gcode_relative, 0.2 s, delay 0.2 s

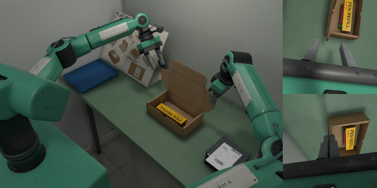R 718 -135 163, 2 26 -96, -100 9 0, 2. L 751 174 184, -10 -57 -82, -99 14 3, 48. Base. Camera -17 -411 826, 57 51 -65, 65 -76 -3

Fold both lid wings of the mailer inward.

T1 G91 G1 X0.0 Y0.0 Z0.0 A0.0 B0.0 C0.0 S0.2
T2 G91 G1 X-1.9 Y-9.1 Z-14.1
